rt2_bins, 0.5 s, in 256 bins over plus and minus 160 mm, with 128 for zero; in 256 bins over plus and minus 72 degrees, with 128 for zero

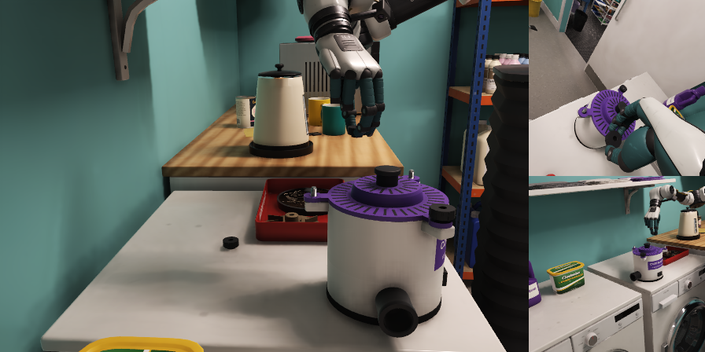R 440 -386 226, 1 0 -100, 77 64 0, 20, tips 15 28 124, 24 63 125, 6 64 126, -10 43 56, -22 42 51. Base. Camera 1133 -267 354, -89 -35 -28, -36 93 -3

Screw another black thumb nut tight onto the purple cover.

0 126 182 129 128 128 135 240 128 128 128 128 128 128 128 128 128 128 128 128 128 128 128 128 128 128
